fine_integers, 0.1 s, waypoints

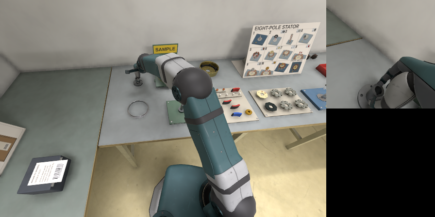R 585 502 836, -5 18 -98, 87 49 4, 15, tips 15 25 125, 15 65 126, 6 43 74. Base. Head 14 55. Camera 10 191 1409, 56 14 -82, 24 -97 0
58527,50168,83646,-15150,-25927,-1910,1458,1502,2467,12451,1495,6511,12570,645,4339,7398,0,0,0,2438,9592

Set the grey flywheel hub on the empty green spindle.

58465,50154,83669,-15172,-25930,-1896,0,1711,4458,11932,1809,4929,12032,645,4338,7098,0,0,3,2300,9571
